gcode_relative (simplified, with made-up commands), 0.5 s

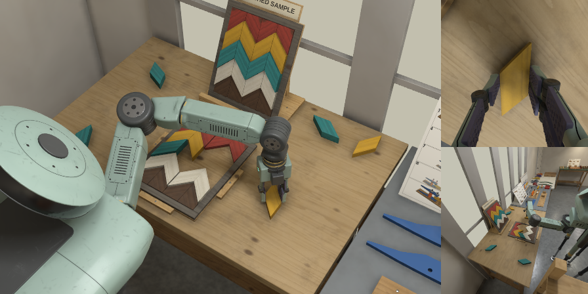R 665 -180 881, 0 0 -100, 71 -71 0, 41. Base. Camera -202 -659 2177, 54 40 -74, 57 -82 -3

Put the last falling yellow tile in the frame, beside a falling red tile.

G91 G1 X13.7 Y62.9 Z46.0 A0.0 B0.0 C0.0 S36.4
